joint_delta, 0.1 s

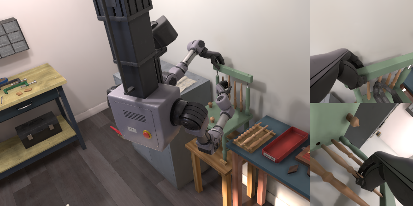R joints 22 -5 76 -122 25 25, 713 -106 157, 97 -24 0, 24 97 -9, 9, tips 16 34 124, 22 59 125, 5 58 125, -11 55 121, -30 54 110. L joints 75 -17 41 24 -77 7, 740 -40 283, -13 -48 -86, -94 35 -5, 19, tips 15 -31 124, 22 -65 126, 5 -65 125, -12 -65 121, -32 -66 109. Torso joints 478. Base. Camera -773 -714 1110, 64 55 -53, 56 -81 -16

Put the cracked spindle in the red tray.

R501500499500500500491t505539479i498479490m500488494r500494497l500500500 L501500499499501501485t505464483i498522491m500512496r500506498l496501500 B500500500
